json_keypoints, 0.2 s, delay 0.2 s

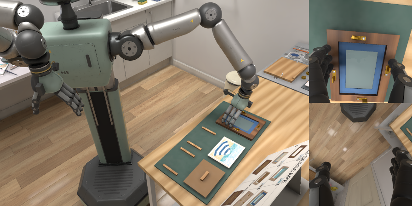R 411 4 400, 0 0 -100, 0 100 0, 126, tips 0 -75 145, 23 74 147, 0 74 147, -23 74 147. L 118 735 45, -12 -12 -99, -72 70 0, 122, tips 0 71 145, 23 -68 147, 0 -68 147, -23 -69 147. Base. Camera 1032 339 904, -78 -1 -63, 3 100 -6
{"right": {"points": [411.3, 3.6, 519.9, 410.9, -69.4, 399.8, 411.1, 76.7, 399.9], "thumb": [0.0, -75.3, 145.1], "index": [23.0, 73.6, 146.7], "middle": [0.0, 73.6, 146.7], "ring": [-23.0, 73.6, 146.7]}, "left": {"points": [132.6, 749.4, 162.8, 67.3, 784.4, 44.8, 168.7, 685.6, 44.3], "thumb": [0.0, 70.8, 144.8], "index": [23.0, -68.4, 146.6], "middle": [0.0, -68.4, 146.6], "ring": [-23.0, -68.6, 146.6]}, "base": [0.0, 0.0, 0.000]}

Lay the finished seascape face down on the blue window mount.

{"right": {"points": [415.4, 12.9, 487.6, 413.3, -27.5, 357.8, 412.0, 98.2, 381.7], "thumb": [0.0, -62.4, 145.4], "index": [23.0, 59.9, 147.0], "middle": [0.0, 59.9, 147.0], "ring": [-23.0, 59.9, 147.0]}, "left": {"points": [137.0, 747.6, 180.3, 75.5, 783.9, 61.8, 169.9, 683.7, 62.0], "thumb": [0.0, 67.8, 145.3], "index": [23.0, -66.4, 146.6], "middle": [0.0, -66.4, 146.6], "ring": [-23.0, -66.7, 146.6]}, "base": [-0.1, 0.1, 0.000]}
